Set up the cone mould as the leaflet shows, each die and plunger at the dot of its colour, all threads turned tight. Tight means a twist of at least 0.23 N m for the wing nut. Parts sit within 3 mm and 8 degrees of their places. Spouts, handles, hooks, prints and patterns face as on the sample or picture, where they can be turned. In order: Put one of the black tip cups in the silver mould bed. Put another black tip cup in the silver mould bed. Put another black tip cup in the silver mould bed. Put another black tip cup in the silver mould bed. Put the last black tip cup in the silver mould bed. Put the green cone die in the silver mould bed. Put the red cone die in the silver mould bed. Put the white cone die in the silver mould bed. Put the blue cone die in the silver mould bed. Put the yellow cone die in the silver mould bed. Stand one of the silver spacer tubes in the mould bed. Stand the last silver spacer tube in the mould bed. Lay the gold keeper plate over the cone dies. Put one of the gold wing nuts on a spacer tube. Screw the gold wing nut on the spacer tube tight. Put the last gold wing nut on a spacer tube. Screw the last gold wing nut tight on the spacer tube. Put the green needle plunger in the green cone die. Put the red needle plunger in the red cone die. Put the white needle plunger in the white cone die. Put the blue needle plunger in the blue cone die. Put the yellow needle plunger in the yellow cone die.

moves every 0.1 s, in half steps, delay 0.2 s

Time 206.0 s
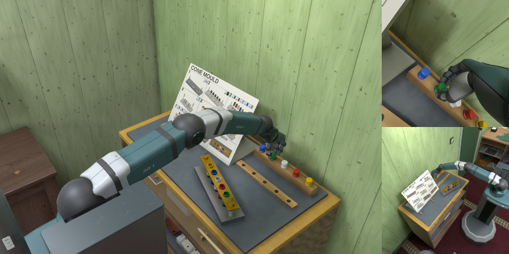C537 R581749532500600500577500564022t515529625i524567625m506566625e498663459

Rt500499500i500495500m500501500
Rt500503499i500499500m500499499
R499498498t501510497i499498499m500496498
R499480498t502517495i499496498m499493497
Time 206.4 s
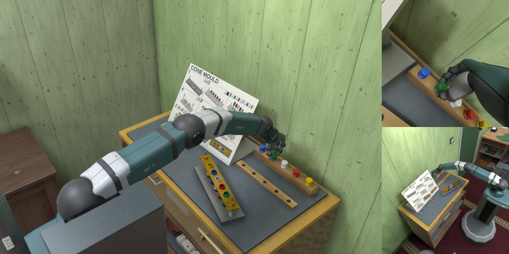C537 R581749532500600500577500564020t515529625i524563626m507564625e498663459

R497458499t501515496i499495498
R490446488t501513496i499494498
R477446474500502500500m500493498
R457454450
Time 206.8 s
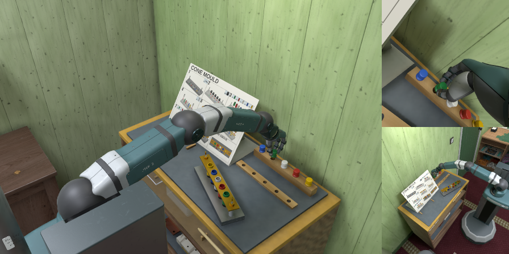C537 R580743531500600500577500564017t515532624i524564625m506564625e497656458

R437462432
R425472421498502501500
R424476417499504503500t501514496i499493498m500492497
R426480416499504503500t501516495i499492498m500491497
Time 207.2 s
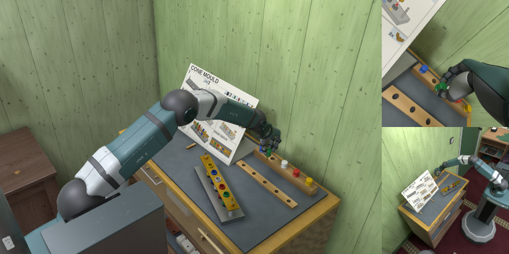C537 R571735521501600500578499563017t515532624i524564625m506564625e493639454

R426482416499504503500t501518494i499491497m500490496
R426484416498504501500
R424484417498504501500
R426486416499504503500
